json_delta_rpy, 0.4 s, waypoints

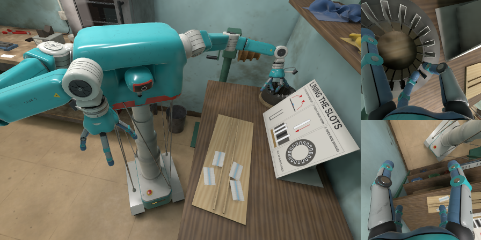R 401 -124 1185, 0 0 -100, 0 100 0, 126, tips 0 -73 123, 72 0 123, 0 72 123, -72 0 123. L 110 797 999, 38 -2 -92, 92 1 38, 14, tips 0 14 123, 97 0 108, 0 -14 123, -97 0 108. Base. Camera 767 -35 1605, -66 24 -71, 31 95 3

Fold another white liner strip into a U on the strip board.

{"right": {"position": {"x": 0.1, "y": 0.1, "z": -0.1}, "rotation": {"roll": 0.1, "pitch": -0.1, "yaw": 0.0}, "thumb": {"thumb_x": 0.0, "thumb_y": 0.1, "thumb_z": 0.0}, "index": {"index_x": -0.1, "index_y": 0.0, "index_z": 0.0}, "middle": {"middle_x": 0.0, "middle_y": -0.1, "middle_z": 0.0}, "ring": {"ring_x": 0.1, "ring_y": 0.0, "ring_z": 0.0}}, "left": {"position": {"x": -1.6, "y": 7.0, "z": 14.5}, "grip": 0.12, "thumb": {"thumb_x": 0.0, "thumb_y": 0.5, "thumb_z": -0.2}, "index": {"index_x": -0.3, "index_y": 0.0, "index_z": 0.3}, "middle": {"middle_x": 0.0, "middle_y": -0.5, "middle_z": -0.1}, "ring": {"ring_x": -0.2, "ring_y": 0.0, "ring_z": -0.3}}, "base": {"forward": -0.2, "left": 0.0, "turn_left": 0.0}}
